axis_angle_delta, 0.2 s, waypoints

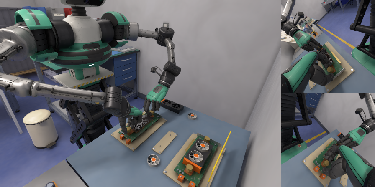R 406 -79 53, 0 0 -100, -27 96 0, 26, tips 15 26 125, 23 68 125, 6 67 125, -10 40 66, -22 39 60. L 405 87 54, 0 0 -100, 13 99 0, 26, tips 16 -27 124, 24 -68 126, 7 -67 125, -10 -40 66, -21 -39 59. Base. Camera 753 -405 471, -57 67 -47, 76 66 1

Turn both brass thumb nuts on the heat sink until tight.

right position: 0.0 0.1 0.0; rotation: 0.01 0.02 1.00 21.4; gripper: 2.6; thumb: 0.0 0.0 0.0; index: 0.0 0.1 0.0; middle: 0.0 0.0 0.0; ring: 0.0 0.0 0.0; little: 0.0 0.0 0.0
left position: -0.2 0.0 0.0; rotation: 0.00 -0.02 1.00 20.9; thumb: 0.0 0.0 0.1; middle: 0.0 0.0 0.0; ring: 0.0 0.0 0.0; little: 0.0 0.0 0.0
base: 0.0 0.0 0.0
